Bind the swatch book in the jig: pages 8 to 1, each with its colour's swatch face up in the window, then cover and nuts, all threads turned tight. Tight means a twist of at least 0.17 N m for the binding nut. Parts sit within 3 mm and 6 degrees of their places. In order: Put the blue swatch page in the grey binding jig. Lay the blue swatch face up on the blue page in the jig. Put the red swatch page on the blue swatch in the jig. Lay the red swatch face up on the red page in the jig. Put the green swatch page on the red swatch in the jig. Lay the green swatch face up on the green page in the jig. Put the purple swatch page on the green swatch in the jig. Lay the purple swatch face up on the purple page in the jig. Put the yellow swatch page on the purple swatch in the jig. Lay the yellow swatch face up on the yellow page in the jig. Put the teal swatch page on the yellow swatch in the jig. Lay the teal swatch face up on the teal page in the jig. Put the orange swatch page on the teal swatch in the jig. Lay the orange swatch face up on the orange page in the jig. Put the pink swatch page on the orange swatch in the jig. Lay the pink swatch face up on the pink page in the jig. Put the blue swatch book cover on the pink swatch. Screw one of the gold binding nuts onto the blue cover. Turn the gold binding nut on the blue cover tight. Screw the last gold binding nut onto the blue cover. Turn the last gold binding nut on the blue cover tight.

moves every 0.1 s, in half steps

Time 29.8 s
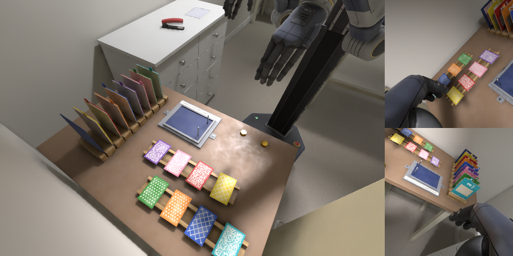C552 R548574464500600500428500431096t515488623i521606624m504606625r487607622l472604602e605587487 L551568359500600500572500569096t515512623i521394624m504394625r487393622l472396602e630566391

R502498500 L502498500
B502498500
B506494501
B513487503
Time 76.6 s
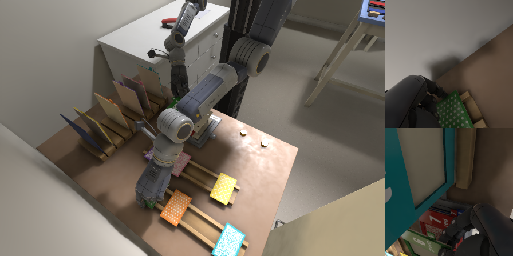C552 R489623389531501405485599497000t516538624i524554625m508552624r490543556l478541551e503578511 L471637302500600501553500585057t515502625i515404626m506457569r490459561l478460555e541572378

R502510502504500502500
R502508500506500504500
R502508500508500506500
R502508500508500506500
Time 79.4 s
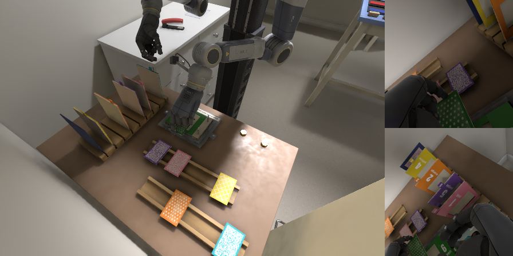C552 R464585402553543427422558477016t515531625i524563626m507562625r490540566l479539560e503580505 L492623360500600499555501584057t515502625i515404626m506457569r490459561l478460555e574587414

R380476467486458539500 L531514586500502500500
R392496466493450545500 L522526559502502500500
R406512466499444548500 L512530533
R416520465503444552500 L505520514
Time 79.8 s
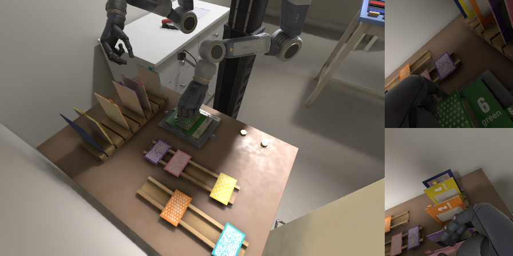C552 R441586395561559448423530444016t515531625i524563626m507562625r490540566l479539560e490587476 L496629371500600500555500583057t515502625i515404626m506457569r490459561l478460555e584585420

R422524467503446552500
R434532474503450546500
R449540481500456540500
R467540490498470530500
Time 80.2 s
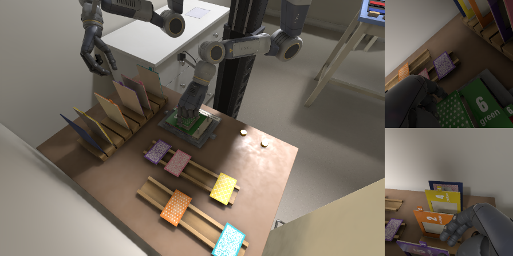C552 R427594390554578469442509419016t515531625i524563626m507562625r490540566l479539560e477584460 L496629371500600500555500583057t515502625i515404626m506457569r490459561l478460555e584585420

R484532497497482518500
R496518500498492508500
L502500502
hold
hold
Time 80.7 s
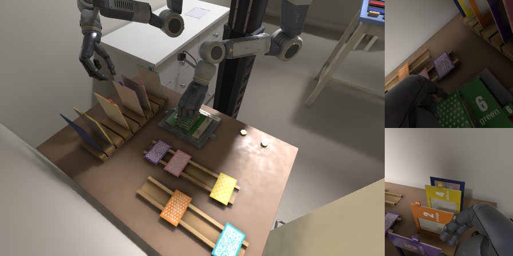C552 R426598390552581472446505416016t515531625i524563626m507562625r490540566l479539560e476584459 L496629371500600500555500583057t515502625i515404626m506457569r490459561l478460555e584585420

R512512495 L502506502
R519526491t500505500i500495500m500497501 L502512502
R523532491t500506500i500494500m500496501 L504512502
R521528491i500494500m500495500 L504510502i500502500
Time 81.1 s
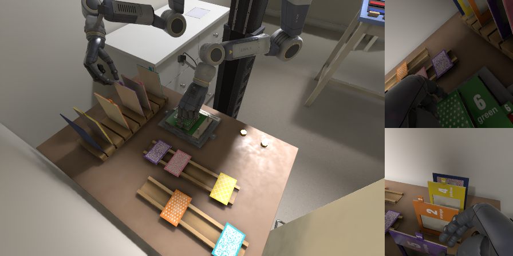C552 R429603388552581472446505416010t515535625i524559626m507560626r490540566l479539560e479585461 L496631371500600500555500583057t515502625i515404626m506457569r490459561l478460555e585585420

R514516495t500505500i500494500m500494500 L502506502t500499500i500501500
Rt500505500i500494500m500494500 Lt500501500i500499500
Rm500494500 L500500500t500503500i500498500
Rt500506498i499496498m499498498
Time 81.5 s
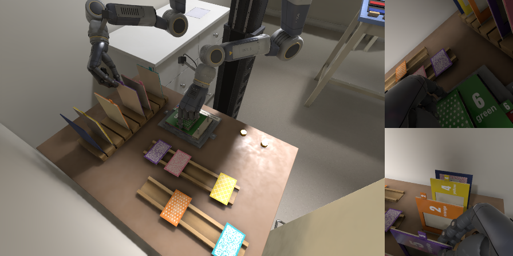C552 R430605388552581471446505416002t515537626i525554626m507554626r490540566l479539560e480585463 L496632371500600500555500583059t515504624i515402626m506457569r490459561l478460555e585585421

Rt501515494i498494497m499495496r500500497l500501498 Lt500502500m500500501r500500501
Rt502522490i497491495m499492494l501500497 Lt500502500i500499500m500500503r500500502l500500502
Rt503522490i497489495m499491495r500500497l501500497 Li500499500m500500504r500501503
Rm499490495r500500497l501500497 L502498502i500499500r500500502
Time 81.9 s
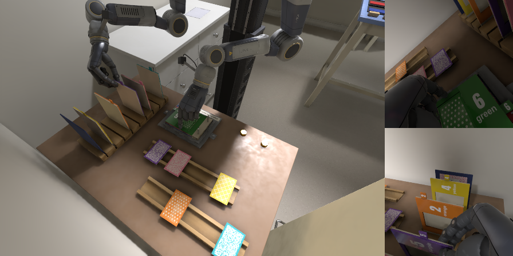C552 R430605387552581471446505416000t515539624i524554625m507554625r490540563l479539557e480585463 L496632371500600500555500583063t515507624i515401626m506457572r490460563l478460557e585585420

Rr500500497 Lm500500502r500500502l500500502
Rt503521492r500500497l500500498 Lr500500502
Rr500500497l500500498 Lm500500501
Ll501501501
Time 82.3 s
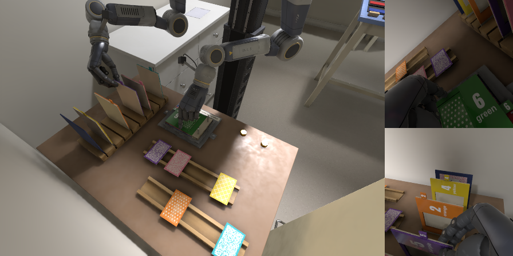C552 R430605388552581471446505416000t515539624i524554625m506554625r490540559l479539554e480585463 L496632371500600500555500583063t515507624i515400626m506457574r490460565l478460559e585585421

Rr500501497l500501498
hold
L502496500t500502499i500497499
Rt503521491r500501499l500501499 L500480498
L491464489
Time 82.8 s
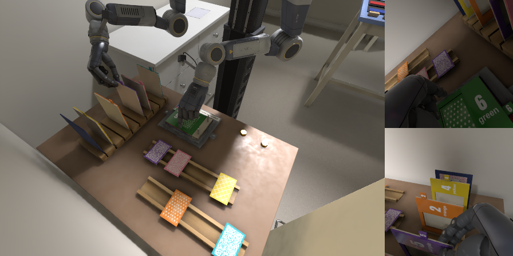C552 R430605388552581471446505416000t515539624i524554625m506554625r490541557l478541552e480585463 L496629370500600500555500583065t515508624i515399625m506457574r490460566l479461559e584585420

L467470458t500501500
R502500500r500501499l500501499 L443484425
L430494408500498500500
L428496404
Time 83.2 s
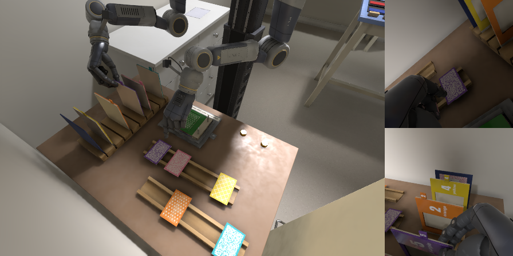C552 R430605387552581471446505416000t515540624i524554625m506554625r490542556l478542551e480585463 L483626354500600500555499584066t515509624i515399625m506457574r490460566l479461559e570587411

L430496408
L439500418500498502500
L456512443
L476520467
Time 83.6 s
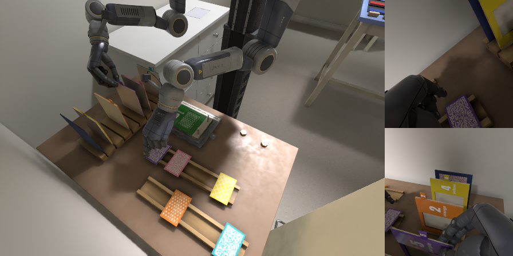C552 R430605387552581471446505416000t515540624i524554625m506554625r490542556l478542551e480585463 L470628338500600501554499584066t515509624i515399625m506457574r490460566l479461559e555584398

L491514487
hold
L502500500
hold
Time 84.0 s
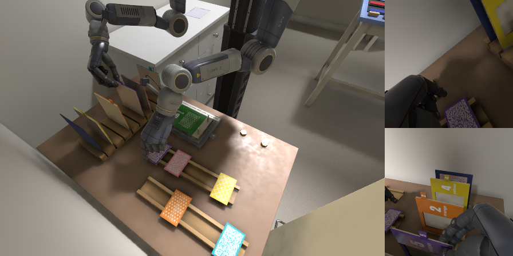C552 R430605388552581471446505416000t515539624i524554625m506554625r490542556l478542551e480585463 L470629337500600501554500584066t515509624i515399625m506457574r490460566l479461559e553584397

L502502502
L502516502498500500500
L502530502
L504536502
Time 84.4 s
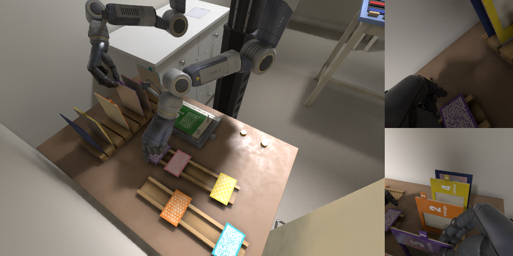C552 R430605387552581471446505416000t515539624i524554625m506554625r490542556l478542551e480585463 L470634337500600500554500584066t515509624i515399625m506457574r490460566l479461559e554584397

L504532502
L502520502
hold
L502498500
Lt500494500i500503500
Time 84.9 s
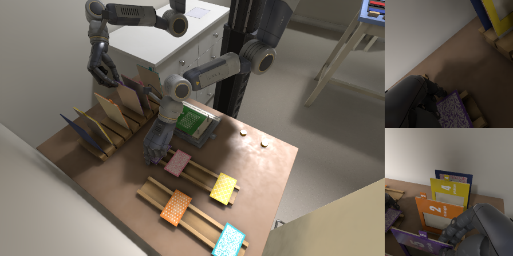C552 R430605387552581471446505416000t515539624i524554625m506554625r490542556l478542551e480585463 L470637337500600500554500584066t515509624i515399625m506457574r490460566l479461559e554584397

Lt500493500i500504500
Lt500494500i500502500
Lt500498501i500495499
Lt500494502i500498500m500500499r500500499l500500499
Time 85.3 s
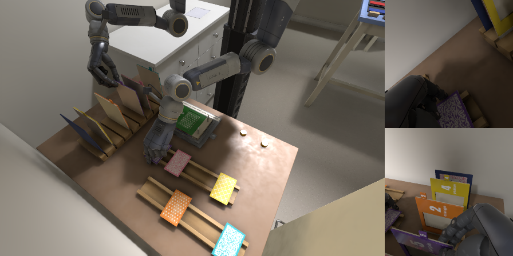C552 R430605387552581471446505416000t515539624i524554625m506554625r490542556l478542551e480585463 L470637337500600500554500584059t515504624i515404626m506457574r490460566l479461559e554584397

Lt500495501m500500497r500500497l500500498
Ll500500497
Li500502501m500500497r500500497
Li500503501m500500497r499499498l500499498
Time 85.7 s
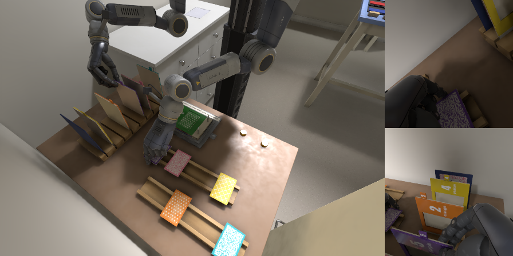C552 R430605387552581471446505416000t515539624i524554625m506554625r490542556l478542551e480585463 L470637337500600500554500584057t515501625i515401626m506457571r491460563l479461556e554584397

hold
Lt500497500r500499499
hold
Ri497488495m499491496r499501500
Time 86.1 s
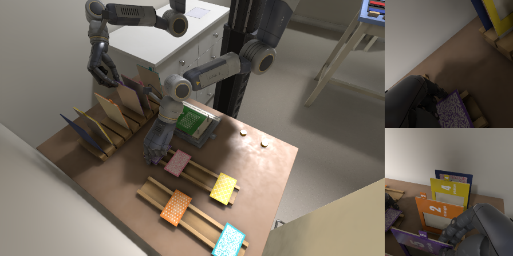C552 R430605387552581471446505416000t515539624i524554625m506554625r490542556l478542551e480585463 L470637337500600500554500584057t515501624i515402626m506457568r490459561l479460555e554584397

L502496502
L502480500
R502496502 L504460496
R502476500 L513446475
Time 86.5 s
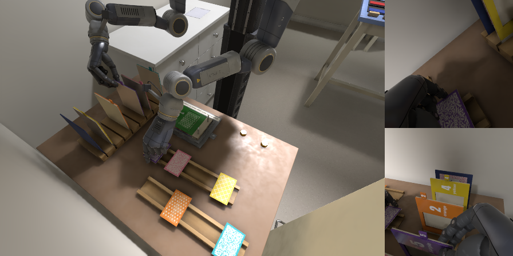C552 R430605388552581471446505416000t515539624i524554625m506554625r489543556l478542551e480585463 L470633336500600500554501584057t515501624i515402626m506457568r490459561l479460555e554584397

R504452498 L523442453
R511434491498500500500 L532446430
R527426480496500496500 L535452422
R558434464493500488500 L530466434
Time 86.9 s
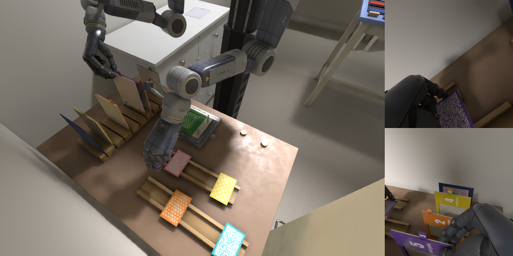C552 R433592385552580470446504416000t515540624i524554625m506554625r489543556l478542551e478584460 L476621322500600500554500584057t515501624i515402626m506457568r490459561l479460555e552582392

R585450453491502483500 L521482457
R600464460494510470500 L513492479
R599472476497520458500
R579490507505532450500
